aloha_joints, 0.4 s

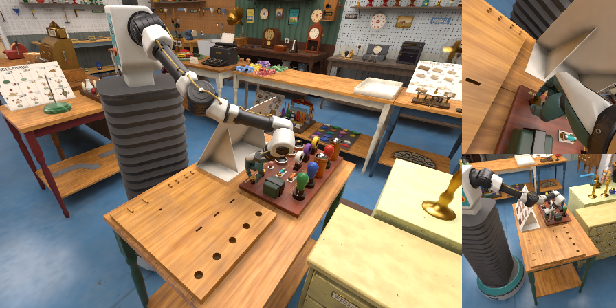R joints 15 51 46 76 -104 -135, 251 -569 31, 0 0 -100, -20 98 0, 12, tips 17 29 124, 15 66 126, 7 45 70, -10 42 62, -21 41 56. Torso joints 445. Base. Camera -213 -1184 597, 43 74 -51, 87 -49 1
[0.266, 0.898, 0.810, 1.333, -1.808, -2.359, 0.12, 0.017, 0.029, 0.124, 0.015, 0.066, 0.126, 0.007, 0.045, 0.070, -0.010, 0.042, 0.062, -0.021, 0.041, 0.056, 0.445, 0.000, 0.000, 0.000]

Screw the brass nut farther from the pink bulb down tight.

[0.265, 0.898, 0.810, 1.334, -1.807, -2.359, 0.11, 0.002, 0.031, 0.124, 0.028, 0.065, 0.126, 0.007, 0.045, 0.070, -0.010, 0.042, 0.062, -0.021, 0.041, 0.056, 0.445, 0.000, 0.000, 0.000]
